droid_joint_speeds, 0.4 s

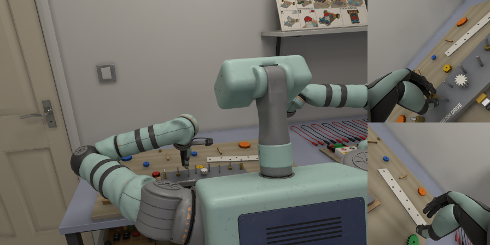R joints 118 85 -75 130 -129 96 -135, 498 -195 990, 0 0 -100, 100 -1 0, 24, tips 13 21 104, 20 58 105, 6 58 105. L joints 89 66 -47 138 111 -127 130, 461 141 932, 0 0 -100, -100 0 0, 7, tips 13 -30 104, 20 -49 105, 5 -48 105. Torso joints 124. Base. Camera -299 228 1382, 93 -11 -36, -14 -99 -6

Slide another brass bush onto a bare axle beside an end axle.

[0.00, 0.00, 0.00, 0.00, 0.00, 0.00, 0.00, 0.70, 0.000, 0.000, 0.000, 0.000, 0.000, 0.000, 0.000, 0.000, 0.000, 0.01, -0.09, -0.15, 0.11, -0.23, -0.10, 0.19, 1.00, -0.002, 0.002, 0.003, 0.000, 0.004, -0.001, 0.000, 0.000, 0.000, 0.000, 0.000, 0.000, 0.000]
